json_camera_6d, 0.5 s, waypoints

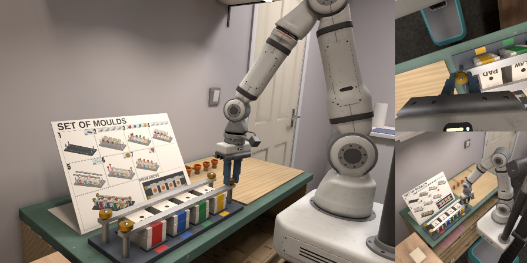R 106 153 925, -6 98 18, -79 7 -61, 27. Base. Camera 1286, 6 -98 -18
{"arm": {"position": [0.106, 0.153, 0.925], "rotation": [0.613, 0.181, -0.769, -0.788, 0.066, -0.612], "gripper": 0.027}, "base": [0.000, 0.000, 0.000]}

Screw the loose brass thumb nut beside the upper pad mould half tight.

{"arm": {"position": [0.105, 0.153, 0.926], "rotation": [0.101, 0.189, -0.977, -0.993, -0.041, -0.111], "gripper": 0.021}, "base": [0.000, 0.000, 0.000]}
